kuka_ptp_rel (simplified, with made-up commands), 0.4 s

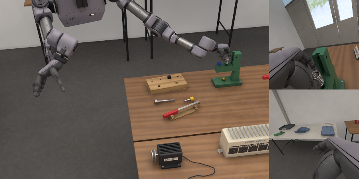R joints 60 0 81 136 103 -82, 722 -308 497, 69 -13 -71, -27 -96 -9, 96, tips 15 -12 123, 26 105 124, 5 106 125, -16 106 122, -40 102 103. L joints 30 40 40 -20 -66 106, 443 807 199, 17 33 -93, 41 -88 -24, 10, tips 14 -28 125, 22 -62 126, 5 -45 63, -12 -42 56, -28 -39 51. Torso joints 570. Base. Camera 1849 -327 1330, -74 26 -62, 36 93 -4

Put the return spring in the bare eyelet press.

L: PTP_REL {A1 -0.02, A2 -0.15, A3 -0.50, A4 -0.20, A5 0.43, A6 0.31}
L: GRIP(0.0)
L: SET_thumb({thumb_x 1.3, thumb_y -0.4, thumb_z -1.0})
L: SET_ring({ring_x -0.1, ring_y -0.9, ring_z 0.1})
L: SET_little({little_x -0.3, little_y -1.3, little_z -0.5})
